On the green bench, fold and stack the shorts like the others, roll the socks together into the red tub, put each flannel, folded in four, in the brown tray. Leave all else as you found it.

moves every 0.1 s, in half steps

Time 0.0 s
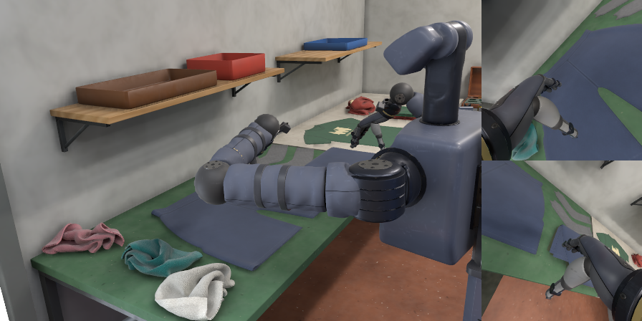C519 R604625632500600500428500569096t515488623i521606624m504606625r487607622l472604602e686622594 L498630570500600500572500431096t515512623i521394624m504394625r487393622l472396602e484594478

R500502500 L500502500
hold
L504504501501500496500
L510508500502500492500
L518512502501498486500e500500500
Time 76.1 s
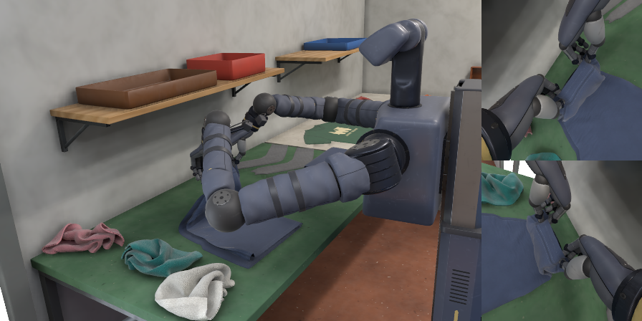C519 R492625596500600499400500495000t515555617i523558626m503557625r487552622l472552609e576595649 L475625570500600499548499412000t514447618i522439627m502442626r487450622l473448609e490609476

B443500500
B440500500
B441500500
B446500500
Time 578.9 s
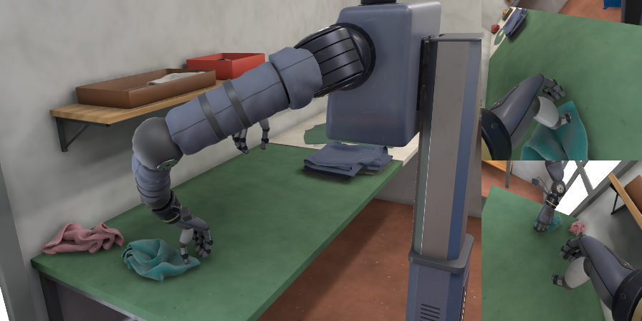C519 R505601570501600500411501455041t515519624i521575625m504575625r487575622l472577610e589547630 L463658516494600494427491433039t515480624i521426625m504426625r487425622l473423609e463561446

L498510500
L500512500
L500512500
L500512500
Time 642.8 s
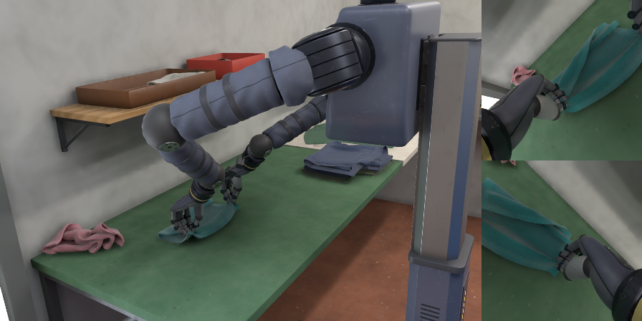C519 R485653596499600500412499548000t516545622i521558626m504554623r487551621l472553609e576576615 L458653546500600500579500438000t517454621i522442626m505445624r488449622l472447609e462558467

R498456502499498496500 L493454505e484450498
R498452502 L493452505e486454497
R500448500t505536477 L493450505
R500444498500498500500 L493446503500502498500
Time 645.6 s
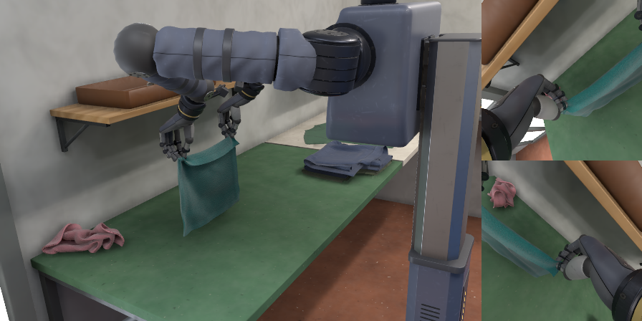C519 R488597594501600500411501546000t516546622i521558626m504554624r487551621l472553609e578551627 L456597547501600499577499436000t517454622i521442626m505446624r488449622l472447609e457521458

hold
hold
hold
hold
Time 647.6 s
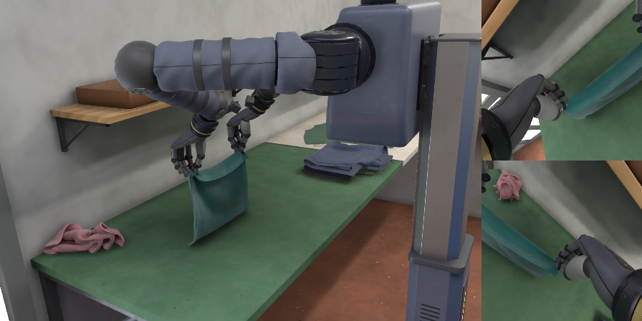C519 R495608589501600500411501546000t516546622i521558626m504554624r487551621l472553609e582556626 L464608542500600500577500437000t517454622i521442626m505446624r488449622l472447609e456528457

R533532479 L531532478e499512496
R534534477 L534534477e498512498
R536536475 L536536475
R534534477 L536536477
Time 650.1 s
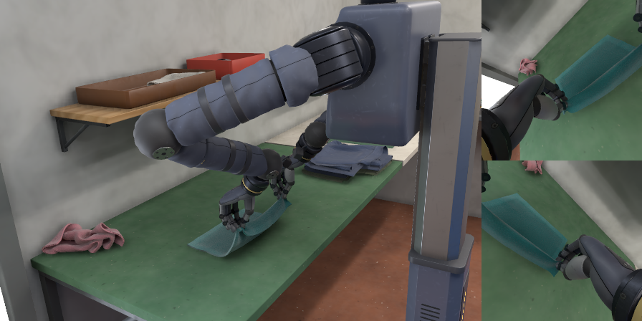C519 R526640569501600500411501546000t516546622i521558626m504554624r487551621l472553609e597574619 L494640522500600500577500437000t517454622i521442626m505446624r488449622l472447609e462559454

hold
hold
hold
R492498506498500500500 L490500506500500498500
R483496513498500498500 L479496512499500496500
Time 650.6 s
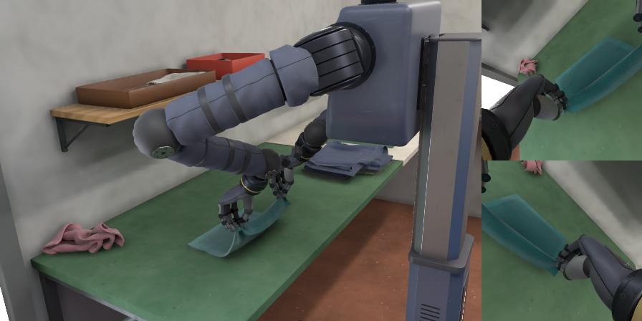C519 R525639570501600499411501546000t516546622i521558626m504554624r487551621l472553609e597574620 L493639523501600500577499437000t517454622i521442626m505446624r488449622l472447609e461558454

R478496516499500496500 L472496514497498495500
R476498515497498495500e483484511 L472498514497498495500
R476498515497500497500e483482511 L472498516497500495500
R476500517497500495500 L470500516495500495500
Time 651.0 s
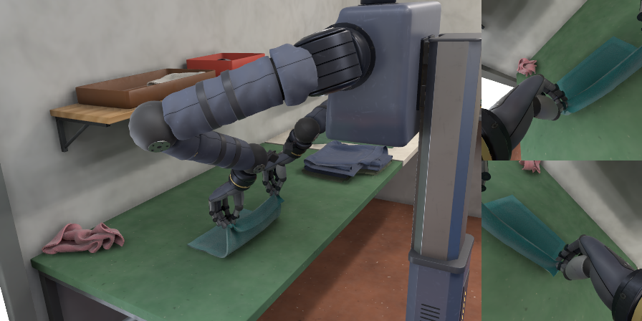C519 R520638573504600498411505546000t516546622i521558626m504554624r487551621l472553609e594571621 L487639526504600497578495437000t517454622i521442626m505446624r488449622l472447609e460555454

R473502519497500493500 L469502520495498495500e492472510
R469504520497500493500 L469506522495498495500
R467508521495500493500 L466508523495500493500
R466514523495500493500 L464512525494500492500
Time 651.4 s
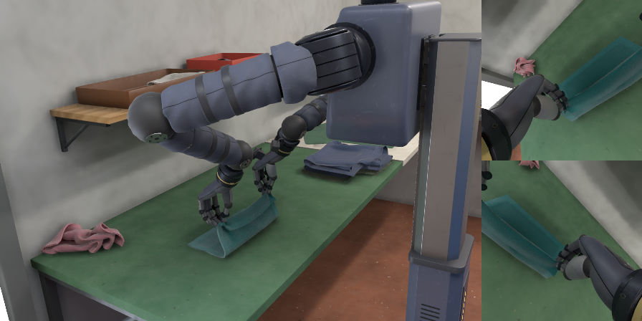C519 R513639577510599495412511546000t516546622i521558626m504554624r487551621l472553609e589570622 L480640530509599494578489438000t517454622i521442626m505446624r488449622l472447609e459551457

R466518523496500491500 L464516525494500492500
R467520521496500491500 L464520523494500492500e498486520
R469522522495500493500 L467524521495500493500e498488518
R471526520495500493500 L469526520495500493500e500492520
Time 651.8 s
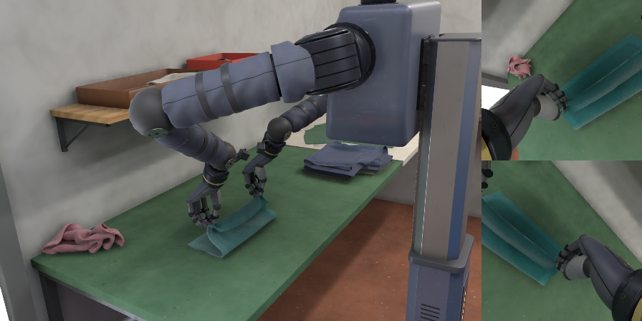C519 R507644582516598491413518545000t516546622i521558626m504554624r487551621l472553609e584569621 L473644535515598489577482439000t517454622i521442626m505446624r488449622l472447609e459550461

R473528519495500493500 L473528519494500492500
R476530517495500493500 L476530517494500492500
R480532514495500493500 L479532514495500495500
R484530509497500493500 L483532511497500495500
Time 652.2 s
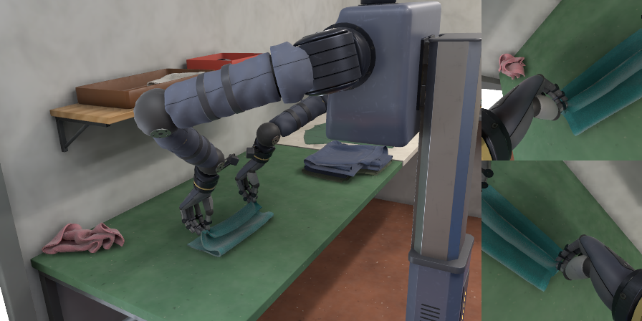C519 R502650585521597488414524544000t516546622i521558626m504554624r487551621l472553609e579571619 L468650538520597485576475440000t517454622i521442626m505446624r488449622l472447609e460551466

R488530508499500496500 L488530508497500495500
R493530505498500498500e487500495 L491528504
R497530503498500498500 L493530503
R497526503 L495528503498500500500
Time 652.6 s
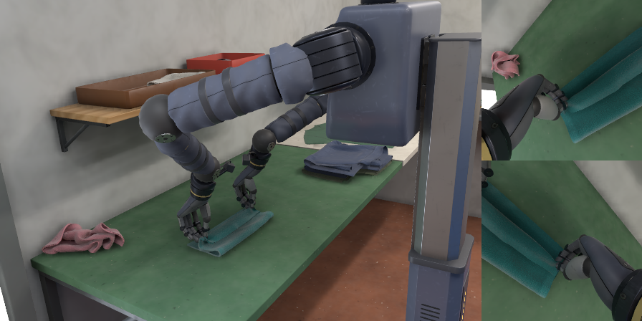C519 R500655586523596487414527544000t516546622i521558626m504554624r487551621l472553609e576572617 L467655539521596484575473440000t517454622i521442626m505446624r488449622l472447609e461555469

R500520502 L498518502
L500508500
hold
hold
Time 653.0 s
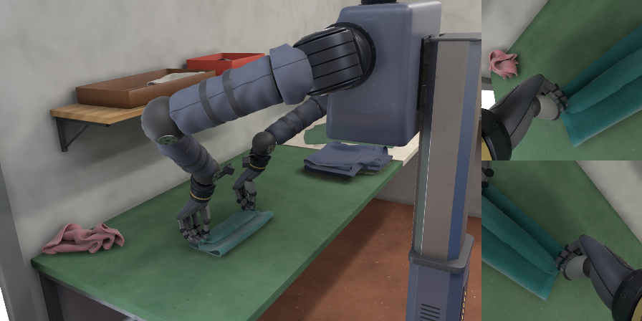C519 R500657586524596487414527544000t516546622i521558626m504554624r487551621l472553609e576573617 L466657539522596483575473440000t517454622i521442626m505446624r488449622l472447609e462556470

R500504500500500498500t505532480i498476489m500492496 Lt504469481i499524489m500510496
R498502502t502516491i499486494m500497498r500504500l500504500 L498502502t501484492i499514494m500504498r500496500l500496500
R497500503500500498500t499496500i499497498m500503500r500507500l500506500 L496500501t499504501i500503499m500497501r500492500l500494500
Rt498489502i499501499m500505501r500508500l500507500 Lt498511503i501499500m500494501r500491500l500492500
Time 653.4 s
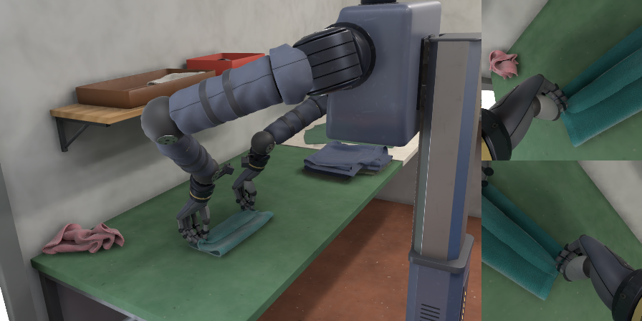C519 R500657586525596487415528544000t516543622i521559625m504556624r487556621l472558609e575573617 L466657539522596483575473440000t517456622i521441626m504445624r488444621l472443609e462556470

R500500502t498485503i499504500m500509502r500508500l500507500 L498498498t498516502i500496499m500491501r500492500l500493500
R501498504t499486502l500506500 L497496497t498514502i500497499r500496500
R501494504t500490501i500506501m500506501r500506500l500507500 L496496499t499510501i500494500m500494501r500495500l500494500
R501494504t500497500i500503500m500502500r500503500l500504500 L496496499t500504500m500497500r500496500l500495500
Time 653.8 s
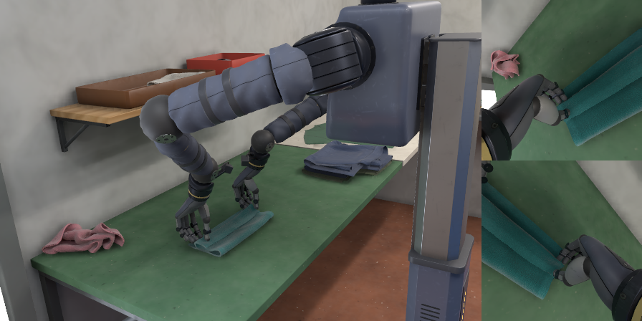C519 R500655587525596487415528544021t515528625i521563626m504564626r487564621l472566609e576572617 L465656539522596483575473440021t514472625i521437625m504436626r488437621l472435609e462555469

R501494504t500498500i500505500m500504500r500505500l500505500 L497494497t500503500i500495500m500496500r500494500l500494500
R501494506t500499500i500503500 L495492497l500496500
R501492506t500496500i500505500m500505500r500505500l500505500 L495492497t500504500i500495500m500496500r500495500l500495500
R503492507 L495492495m500497500
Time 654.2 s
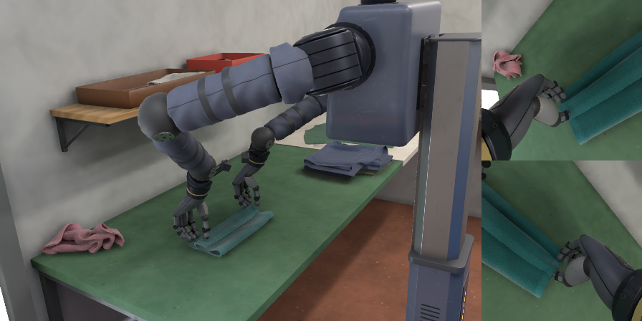C519 R500654588525596487415528544028t515525625i521568626m504568626r487569621l472571609e576571618 L464654538522596483575473440028t514475624i521432625m504432625r488431621l472429609e461554468

R501496504 Le494482499
hold
hold
hold
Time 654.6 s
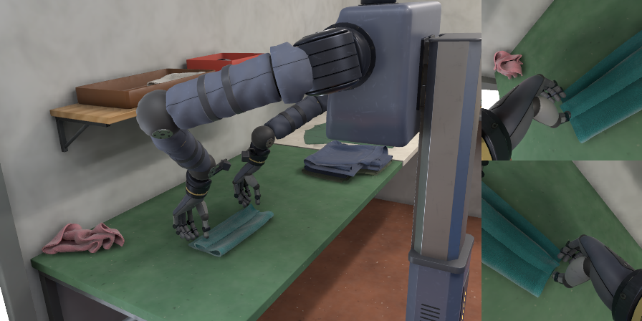C519 R500653589525596487415528544031t514524625i521570626m504570626r487570621l472572609e577571618 L464653538522596483575473440031t514476624i521430625m504430625r488430621l472428609e460552468

R507490506502498502500t501499500i500501500m500501500r500501500l500502500 L496490491502500502500i500499500m500499500r500499500l500499500
R514478511505496507500t501498500i500502500m500502500r500503500l500503500 L492478482505502505500t501502500i500498500m500498500r500498500l500497500
R517472514504494509500i500502500 L491472475506504508500m500498500
R522472513504494511500t500497500i500503500m500503500r500503500l500502500 L494472474506506510500t500503500i500498500m500497500r500498500l500497500
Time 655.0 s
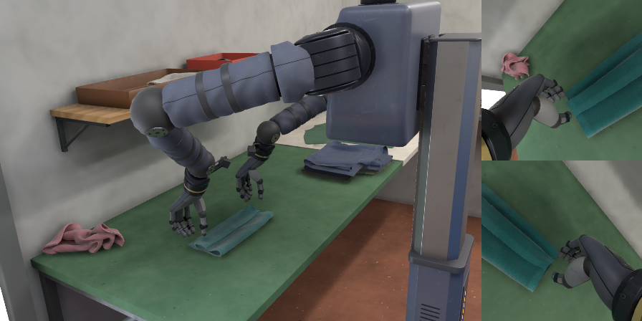C519 R503648591520597490412522542034t515522625i521571626m504572626r487573621l472575609e581569621 L462648534517598486575478438035t515478624i521428625m504428625r488428622l472425609e459550463

R525470516506494512500 L494470472508506510500t500502500m500498500r500498500
R528472514506494512500l500501500 L496468470510508510500i500498500
R533472509505492513500 L503470468510508510500t500501500i500499500
R538472504505492515500e554472516 L510474465510510510500
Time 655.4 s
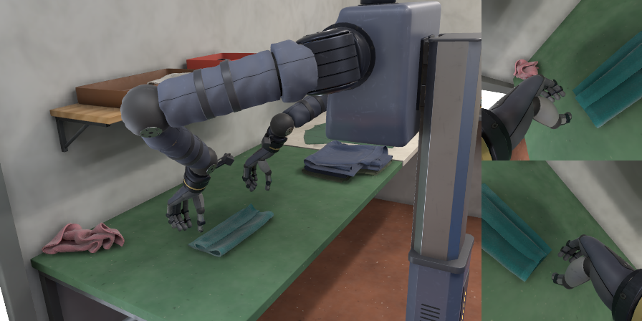C519 R509642594511599495408512538038t515520625i521573626m504574626r487574621l472576609e591565624 L462641528508599492573488432038t515480624i521426625m504427625r488426622l472424609e458547452

R541474501505492513500 L516476467510510510500
R539478499505492513500t500499500i500501500l500501500 L520478467510508508500t500501500m500499500r500499500
R537484498506494512500 L519482469508506508500e504490454
R531488497504496509500 L518486475506506508500e504490464
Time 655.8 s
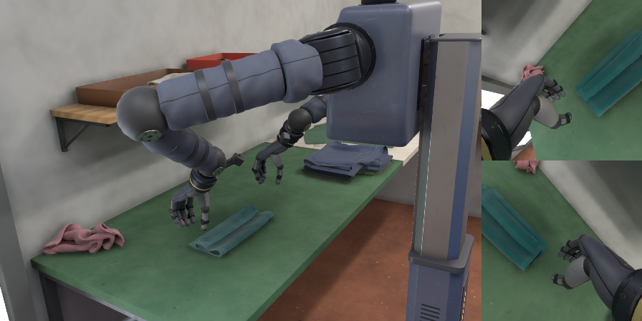C519 R517637594501600500406501534039t515520625i521574626m504574626r487574621l472576609e602561626 L465636522501600499569498428039t515480624i521426625m504426625r488425622l472424609e459546440

R519494496501498504500 L511494486
L505502495502502500500
L500504500
hold
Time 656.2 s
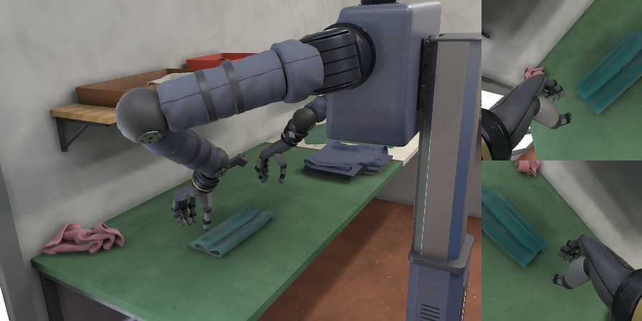C519 R518636594500600500406500533039t515520625i521574626m504574626r487574621l472576609e605560627 L466636520500600500568500426039t515480624i521426625m504426625r488425622l472424609e460546438

hold
hold
R486502489503500507500t500498500i500502500m500503500r500503500l500502500 L507504514503498505500t500502500i500497500m500498500r500498500l500497500
R472504477506502512500t500497500i500503500m500504500r500504500l500504500 L514504530508496508500t500504500i500496500m500496500r500496500l500495500
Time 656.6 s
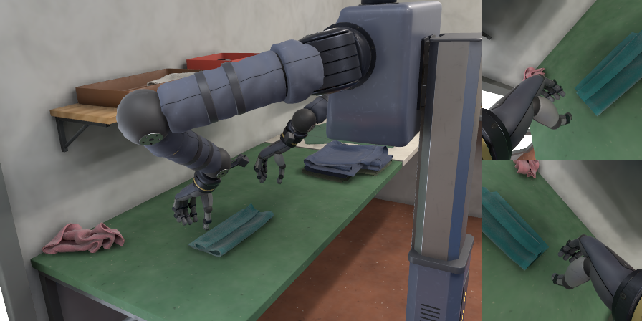C519 R516636592497600501406497533041t515519625i521575626m504575626r487575621l472577609e605561626 L467636522498600502568503427041t515481624i521425625m504425625r488424622l472423609e460547438

R466508470505504513500t500496500i500504500m500504500r501505500l500504500 L518506539510496510500t500504500i500496500m500496500
R463510471507504516500 L516510538512496511500t500504500i500497500m500497500r500497500l500497500
R463512471507504516500t500495500i500504500m500504500r500504500l501504500 L518514539511496513500t500505500i500496500m500496500r500496500l500496500e505532534
R466516470508506518500t500497500r500502500l501503500 L518516539513496515500t500503500e506534536
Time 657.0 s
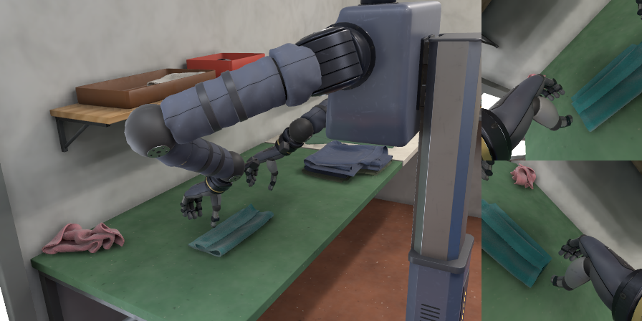C519 R508638586486599506408485536050t515514625i521580626m504579626r488580621l472582609e599569623 L471638531489599510570515430051t515486624i521420625m504420625r487420622l472417609e461554445

R467520472508506520500t500494500i500506500m500506500r500506500l501504500 L516520536515494516500t500506500i500494500m500494500r500494500l501495500e511540533
R469524475508506520500t500497500i500503500m500503500r500503500l500502500 L513524534515494516500t500503500i500497500m500497500r500497500l501497500e514544528
R472526479510506521500t500493500i500507500m500507500r500507500l500506500 L510526529515494516500t500507500i500494500m500494500r500494500l501497500e517544524
R479528483510504521500t500496500i500503500m500503500r500503500l500504500 L507528522517496516500t500503500i500497500m500497500r500497500l500498500e518540520
